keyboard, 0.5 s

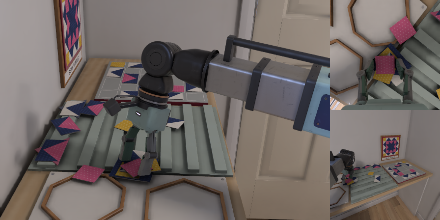R -47 470 707, -23 95 -20, -62 2 78, 58. Base. Camera 510, 2 44 90, 100 -4 0

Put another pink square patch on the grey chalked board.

> x12
